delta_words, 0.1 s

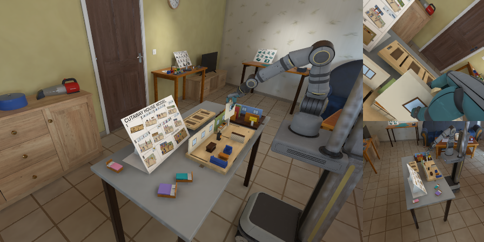R 321 444 1069, 3 100 3, -69 0 72, 3, tips 13 31 105, 20 46 106, 6 47 105. Base. Camera 637, 1 46 89, 100 -2 0

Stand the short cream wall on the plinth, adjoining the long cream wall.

R left 51 up 2 near 58 ccw 19 close 3t502514495i499492497m499494497 B500500500
